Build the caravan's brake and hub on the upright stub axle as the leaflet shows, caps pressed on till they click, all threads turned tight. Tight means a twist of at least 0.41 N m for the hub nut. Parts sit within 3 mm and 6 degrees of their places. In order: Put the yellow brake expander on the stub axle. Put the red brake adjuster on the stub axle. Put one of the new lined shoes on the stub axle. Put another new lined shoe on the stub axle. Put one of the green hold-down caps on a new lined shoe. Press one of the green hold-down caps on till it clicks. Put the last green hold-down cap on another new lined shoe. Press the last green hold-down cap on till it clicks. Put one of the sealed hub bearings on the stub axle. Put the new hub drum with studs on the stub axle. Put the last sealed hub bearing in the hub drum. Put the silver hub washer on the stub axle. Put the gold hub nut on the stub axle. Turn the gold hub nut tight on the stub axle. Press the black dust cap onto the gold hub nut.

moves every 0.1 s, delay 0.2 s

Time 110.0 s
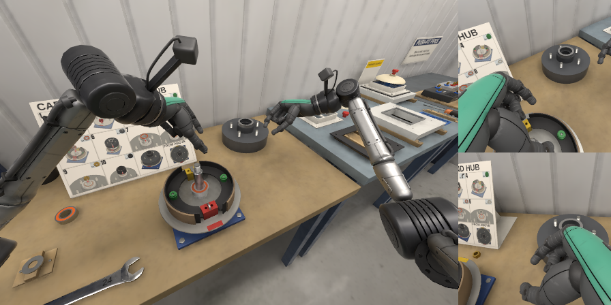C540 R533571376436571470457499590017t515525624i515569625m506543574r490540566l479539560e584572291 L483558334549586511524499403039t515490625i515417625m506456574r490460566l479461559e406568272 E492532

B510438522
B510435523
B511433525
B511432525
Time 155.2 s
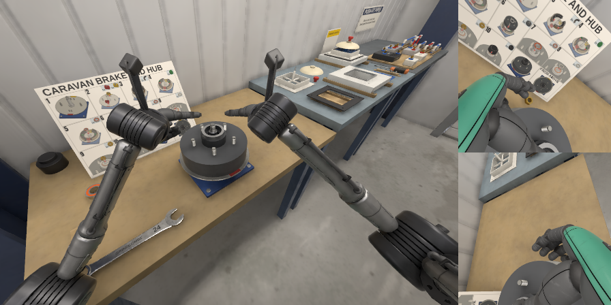C544 R506565361439541568579539547075t515502625i521591625m504592626r488592622l472593608e577581279 L464567356550541577585461466096t515511623i523395624m506396626r489459581l479461586e424595262 E500536

R502499500500499500500 L497501499500501501500t500492501i500503501m500503500r500500496l501499497
R507499499501495497500 L487505496497504505500t500491501i500509501m500509500
R514500499503490494500 L477510493495508510500t500492501i500511501m500513500e474495490
R525500498504487493500 L471513491493510512500t500494500i501509500m500510500e467493486
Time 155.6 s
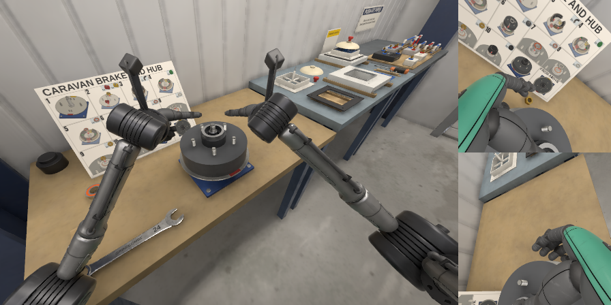C544 R507565361439541568579539547075t515502625i521591625m504592626r488592622l472593608e577581279 L464567356550541576585461465096t515510623i523395625m506395625r490460569l479461562e424595262 E500536

R533501497504486493500 L468514490493510513500t500495500i501503499e467492485
R540501496505486492500 L468514490493511513500t500494501i500501500m500502500e469491484
R542501496505486492500 L468515491492511514500t500483501i499507501m500508500r500500498l500500498e470490484
R543500495505486492500 L468514491492511514500t500499500i500501500m500501500r500501500l500501500e472488484
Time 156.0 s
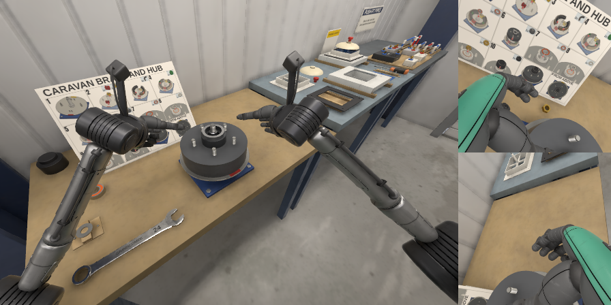C544 R516565360432544559573529562075t515502625i521591625m504592626r488592622l472593608e591578273 L453573352551556565586471457078t515500624i524407626m506407625r490460566l479461560e412593256 E500536

R543501495504486492500 L468515491493510514500t500504499r500500501e473487483
R542501495504486492500 L468515490493510513500r500500501l500500501
R540500496504486492500 L468515490492510513500
R537500496505485492500e527460472 L469515491492511513500m500499500
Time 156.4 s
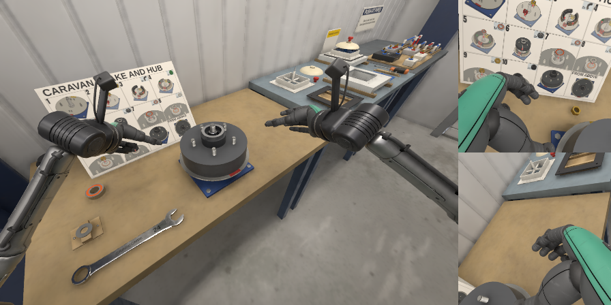C544 R534566358427549547561516578075t515502625i521591625m504592626r488592622l472593608e610569259 L439580347548572550582483446070t515494625i524409626m506410625r490460566l479461559e399588249 E500536

R531500497505486492500e520463478 L469515491493511514500
R521500498504489494500 L469515491493511514500
R511499500502492495500 L469515491493510514500
R504499500501495497500 L469515491492510513500
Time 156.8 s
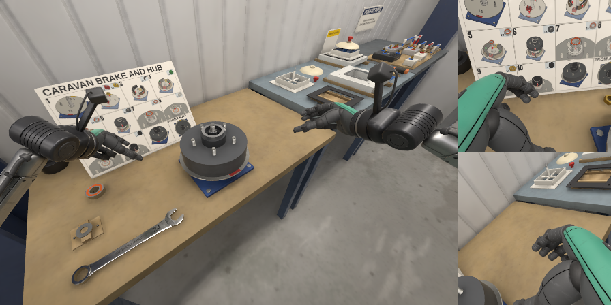C544 R549567356424555535545504589075t515502625i521591625m504592626r488592622l472593608e622554247 L425587342539586534575492434075t515498624i524408625m506408625r490460566l479461560e390582241 E500536

R501499500 L469515491492510513500
L470516491493511514500
L470516490493511514500
L470515490493511513500e488480488
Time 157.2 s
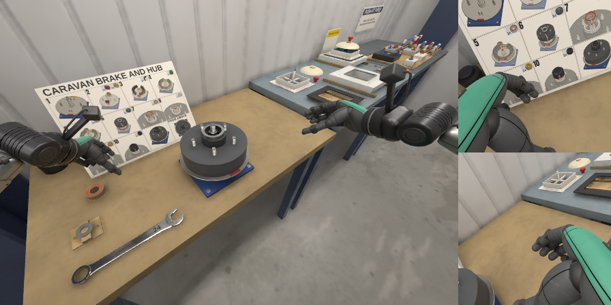C544 R552566355424557531538500593075t515502625i521591625m504592626r488592622l472593608e623550245 L412594338525595518565497424075t515498624i524408625m506408625r490460566l479461560e383574235 E500536

L471515491493510513500
L475514492494508512500
L481511493495506509500
L490505496497504505500
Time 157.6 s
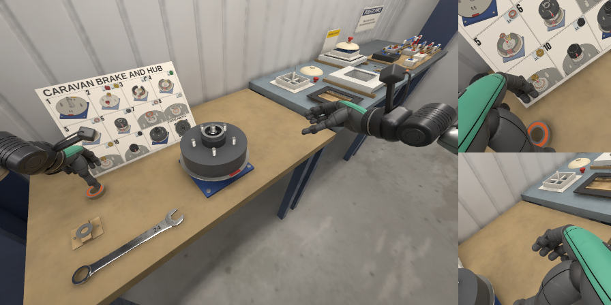C544 R552567355424557531538500593075t515502625i521591625m504592626r488592622l472593608e623550245 L399601333508600505552500414075t515498624i524408625m506408625r490460566l479461560e378567230 E500536

hold
L500500500
hold
L500503500t500495500i500504500m500503500
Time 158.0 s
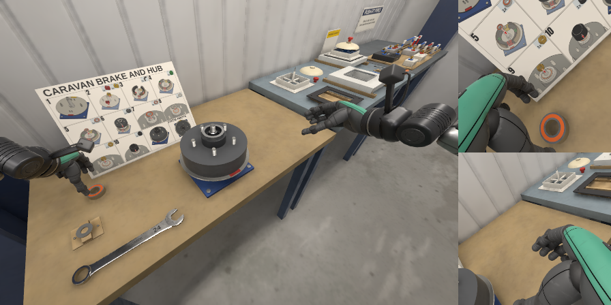C544 R552567355424557531538501593075t515502625i521591625m504592626r488592622l472593608e623550245 L393604331500600500546500411075t515498624i524408625m506408625r490460566l479461560e377564229 E500536

L499515499t500494500i500505500m500505500
L499527499t500494500i500505500m500505500
R500500500 L500529499t500496500i500504500m500505500
L500523500t500495500m500502500
L500512500t500499500m500502500
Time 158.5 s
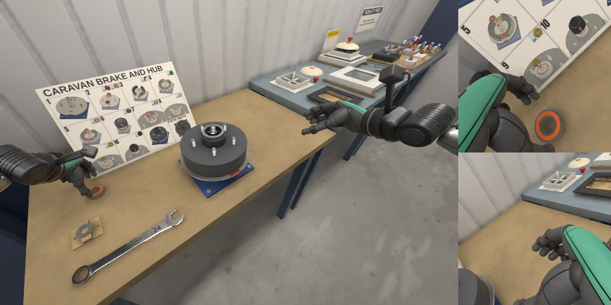C544 R552567355424557531538501593075t515502625i521591625m504592626r488592622l472593608e623550245 L393610331500600500546500411065t515493624i524413625m506412625r490460566l479461560e378566228 E500536

hold
hold
Lt500497500i500504500m500503500
Lt500495500i500505500m500505500
